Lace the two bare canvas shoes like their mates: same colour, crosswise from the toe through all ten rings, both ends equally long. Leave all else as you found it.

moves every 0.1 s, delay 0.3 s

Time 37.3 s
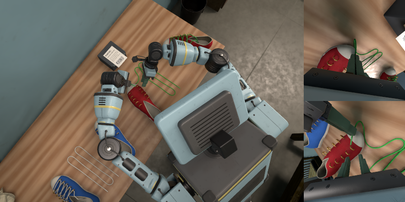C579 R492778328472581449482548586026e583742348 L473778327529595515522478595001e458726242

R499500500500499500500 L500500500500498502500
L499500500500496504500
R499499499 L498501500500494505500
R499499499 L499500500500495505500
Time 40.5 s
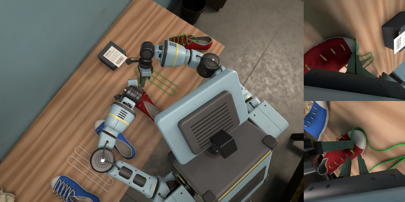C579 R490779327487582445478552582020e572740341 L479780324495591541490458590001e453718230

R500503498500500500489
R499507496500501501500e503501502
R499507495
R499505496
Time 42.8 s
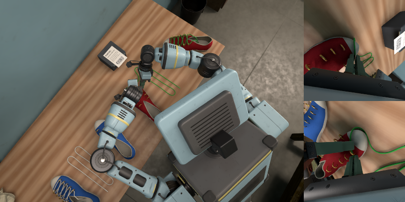C579 R490783325485582445478552583002e573742341 L479780324495591541490459590006e453717230

R512498498494505495500 L505489495500502499500e500490495
R511492498490506495500 L509489496500504498512e500496498
R512489498487507494500 L515490497499507497500e500500500
R513489497485507494500 L519492498499509496500e500500500
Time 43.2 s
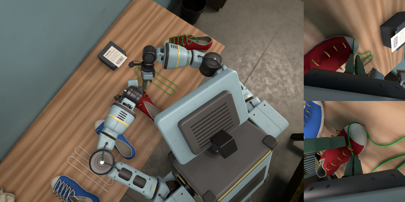C579 R493784324488581443485555582002e576743343 L480776322496591541490458590006e452715229

R514492496485507494500 L521494498499510496500e501500502
R513494494485507494500 L521496498499509496500
R513494494485507494500 L519498498500508496500
R512495494485507494500 L516501498500508496500
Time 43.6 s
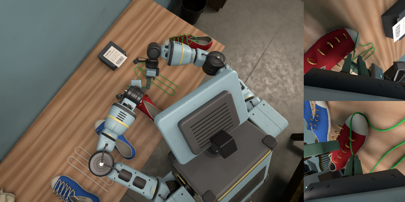C579 R500780323487569429500572570002e581746346 L487772321505591540498460591018e452714228

R511495495487506495500 L512504500500506498500
R509496496489505495500 L509506501500503499500
R506497497492504497500 L505505502500502499500
R504499498495502498500e507501502 L502504502
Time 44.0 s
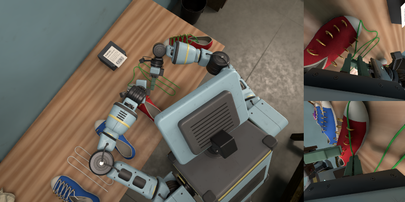C579 R505777320485553417514585551002e587751348 L495771320515591539508460591018e452715229

R502499498498501499500 L501503501
hold
hold
hold
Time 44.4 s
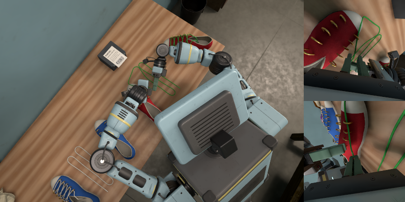C579 R508776318483545412520589541002e592754349 L497773321517591538510460591018e453717231

L500504502500500500496
L501508503500501501500
L502509503
L502507503
L500504502
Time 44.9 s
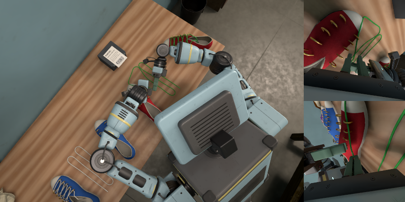C579 R508776318482545412520589541002e592754349 L497774321517591538510460591017e453718231

hold
hold
L500500499500501500486
hold
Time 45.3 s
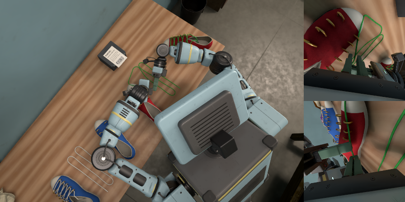C579 R508776318482545412520589541002e592754349 L498777322516591538511460591014e453719233

hold
hold
hold
hold
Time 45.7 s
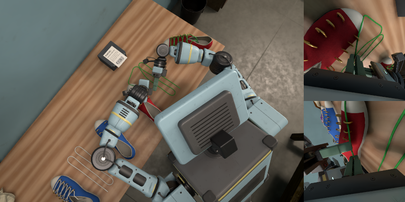C579 R508776318482545412520589541002e592754349 L497777322517591538512460591002e453719232

R500500501500500500510
R500500501500500500508
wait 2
R501498503
R502495509
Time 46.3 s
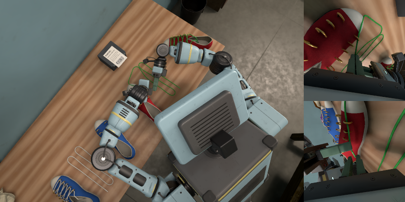C579 R508776318482545412520589541010e592754349 L497777322517591538512460591001e453719232

R502494512 L497497500
R502495511 L492491500501500498500
R500496507501500500516 L481486498504500494500
R496497502504501501500 L468484493506501489500e484510469
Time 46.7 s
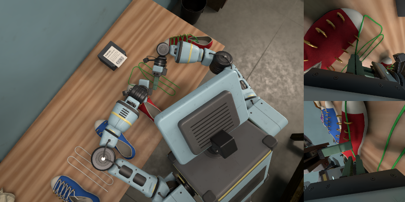C579 R508775320482545412520589541010e592753349 L497777322517591538512460591001e453719232

R490497498509502501500 L458489487507501488500e482515460
R486496495514502502500 L454497483507501489500e484521459
R483495494517503502500 L454505480505501491500e488521463
R481496495518503502500 L454508479504500493500e492519468
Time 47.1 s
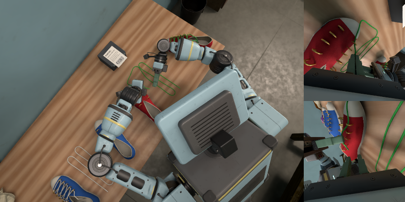C579 R508773324482546413520588542020e592751350 L492773321522588541509456589001e449721225

R481496495519503503500 L456510478504500494500e494517470
R481495495519503503500 L458511477503500495500
R482496495518503502500 L469517483502500496500
R481494495518503502500 L485523493502501496500
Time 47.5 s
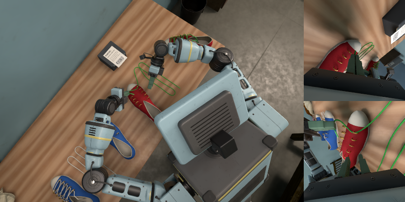C579 R501772321477566428520575563026e589744350 L469772312538579549502446584001e444730208

R481495495519503503500 L498522505502501496500
R481495496519504503500 L505510517503500496500
R482495496518504502500 L509500523503500496500
R482495495518503502500 L511498524502500496500
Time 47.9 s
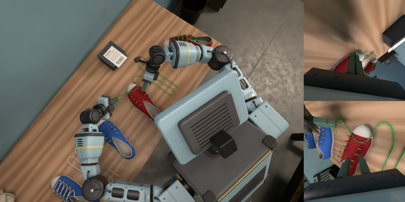C579 R493770319471582451521555581026e584735349 L456780305544573552498443582001e443737200

R482497495517503503500e484479488 L510499520502500497500
R484500496514502502500e486481488 L509499514501500498500
R488503497510502501500e488490490 L507499507
R492508498 Le500496502
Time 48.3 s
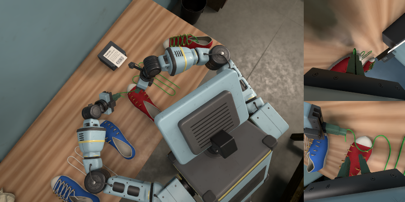C579 R484768318466591478523531592026e577726344 L459782314549568554495440580001e444741208

R496508499
R499504500
L500501500
hold
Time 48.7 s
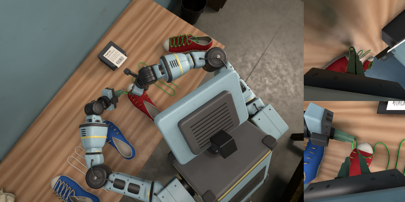C579 R479769316464593493526517595026e572721340 L462782318550567555494440579001e445741211

hold
R500500500500500501494 L503502500499500498500
L505503500497499496500
R500501500500500501500 L507504499496499496500
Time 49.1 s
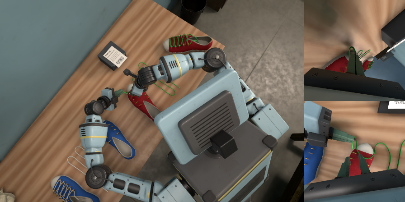C579 R478770316464593493526518595026e572722340 L462782318550567555494439579001e445741211

R500502500500500502500 L508503498496500496500
R500502500499500503500 L508502498497500497500
R499502500499500504500 L507501497497499498500
R499503500499500504500 L505500497494499496500
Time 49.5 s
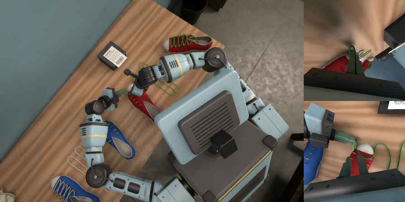C579 R478770316462592493525518595020e572722341 L464783318552567553490443581001e445741212

R500503500499500505500 L503500497490499494500
R500503501499500505500 L503501497488498492500
R499502500499500504500 L504501497486498491500
R499502500500501504500 L504501496485498491500
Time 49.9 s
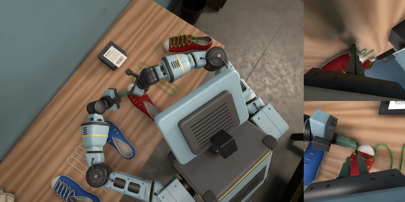C579 R478771316458590492524520595020e574724342 L467783317554567550488447584001e445741213

R500502500500501503500 L503500496486498491500
R500502500499500503500 L503501496486498491500
R499502500 L503501497487498492500e505496515
R500502500500500502500 L503501497489498493500
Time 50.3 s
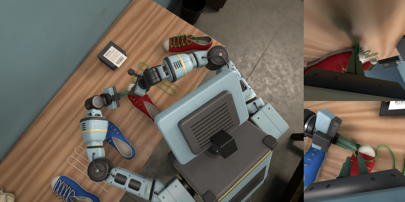C579 R478772316452587491523523595020e577726344 L468783315562569538480467592001e447741219

L502500498491499495500
R500500500500500501500 L502501498493499496500
L501500499496499498500
L500501499498500499500
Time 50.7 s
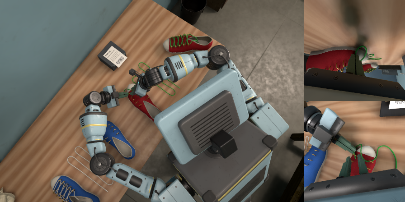C579 R478774316448585490522524594020e578727345 L470784314570567525474491596001e449740225

L500500500
hold
hold
hold
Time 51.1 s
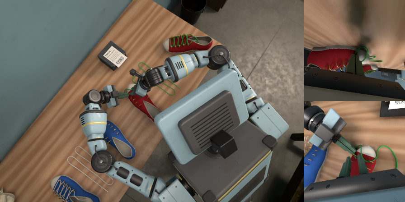C579 R478774316447584490522525594020e579727346 L470784313573566521473500596001e450740227

R500501500500499502491
R499502500501498505500
R499504500501497509500
R499506500502496513500
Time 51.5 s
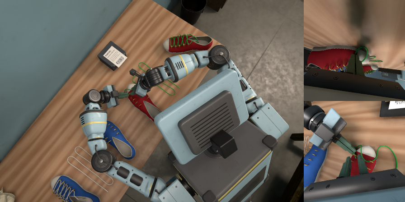C579 R478774316447584490522525594020e579727346 L470784313573565521473500596001e450740227

R499506501502495514500
R499505500502495513500
R499504500502496511500
R500504499502496509500
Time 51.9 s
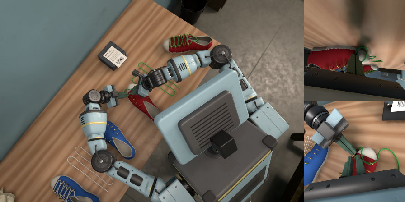C579 R477775316437577489514525596011e583731348 L470784313573565521473500596001e450740227

R499504500501498506500
R497504499500499503500
R496504499
R496503499
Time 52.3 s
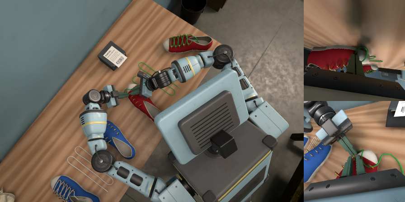C579 R477777316426566486503524597011e589738351 L470784313573565521473500596001e450740227

hold
R499501500
R500500500500500500489
R500500500
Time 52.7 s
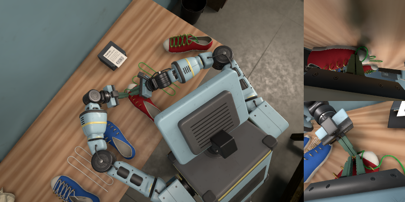C579 R476779316424564486502524597011e588740350 L470784313573565521473500596001e450740227

hold
hold
hold
hold
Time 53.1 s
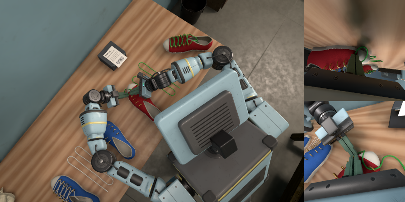C579 R475779315424564485501524597003e588740350 L470784313573566521473500596001e450740227

L500500500500500500510
L500500500500500500507
hold
hold
R501499500501500500500 L498498499
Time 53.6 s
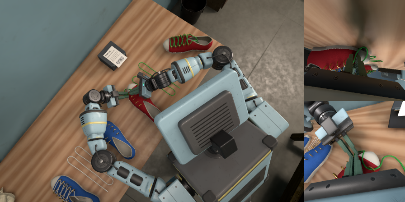C579 R475779315424564485501524597003e588740350 L470784313573566521473500596010e450740227

R504498500502499498500e500491501 L494494498
R507497499503498496500 L494489498500500501500
R509496499504497495500 L498486499500500504500
R511494500503497496500 L507482501499500509512
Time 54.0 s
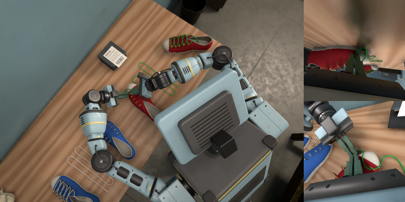C579 R476779315425564486502523597003e588740350 L469783313573566521473500596006e450740227

R513491502 L517480503498500513500
R515488504499500500500 L521480504498500513500
R516488506497501501500 L519484504499500512500e502475503
R513490505496502502500 L514492504499501508500
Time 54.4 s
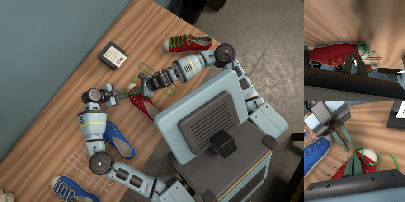C579 R479777315429569486499519598003e589734351 L469778313568571521473498596014e449735226

R508493504497502502500 L509500503
R504497502498501501500 L505506501500500501500
hold
hold
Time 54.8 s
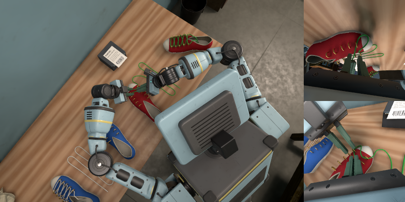C579 R486772318427567485501523597003e596732354 L478771314554582518474496596018e450725227

hold
hold
L502504501500498499496
L504507502500496499500
L505508502500496499500
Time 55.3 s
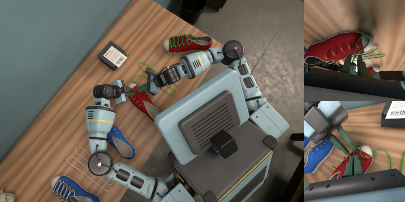C579 R487771318427566485501524597003e598733354 L479772315554582519474495596018e450726227

L504506502500497499500
L502503501500498500500
L500501500
hold
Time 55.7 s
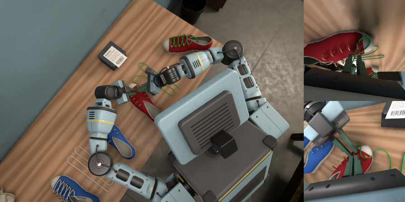C579 R487771318427566485501524597003e598733354 L480775315554582521469496595014e449727226

L500500500500500500486
hold
hold
hold
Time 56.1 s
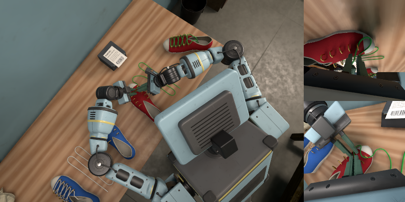C579 R487771318427566485501524597003e598733354 L481776315554582522468496595014e449727226

hold
hold
R500500500500500501510
R500500500500500501507
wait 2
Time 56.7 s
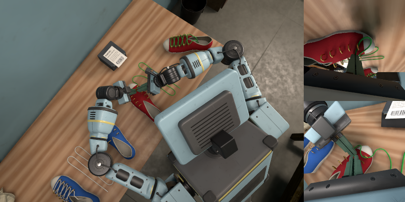C579 R487771318427566485501524597003e598733354 L481776315554582522468496595001e449727226

hold
hold
R501500501
R503498501
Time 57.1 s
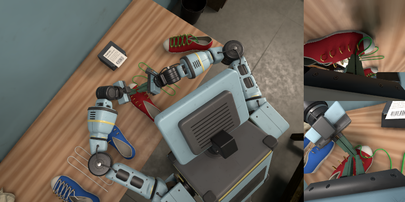C579 R487771318426566485501524597009e598733354 L481776315554582522468496595001e449727226

R506495501
R510492502499500499500
R511493503498499498500 L500500501501501501500
R509496504497497497500 L499499502502503502500
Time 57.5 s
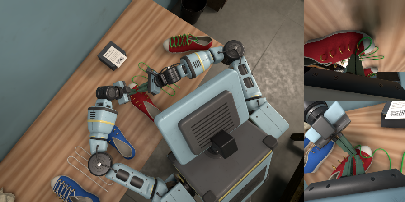C579 R487771318426566485501524597009e599733354 L481776315554582522468496595001e449727226

R506501505495495496517 L499499503504505505500
R504504505494495496500 L499499504507508508500
R504505505494494495500 L500498505508511509500
R504505505493494495500 L499497506509512510500
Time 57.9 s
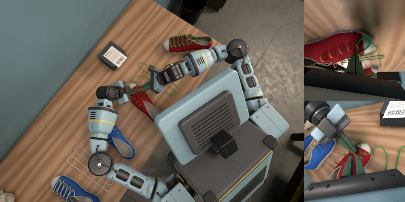C579 R492768319429567481500527596009e602731355 L481775316553582522470494595001e449727226

R504505504493494495500 L499498506509512511500
R504505504493494495500 L499498506509512511500
R504505504493494495500 L499498506509511510500e501493502
R504504505494494495500e495505499 L500498506509511510500
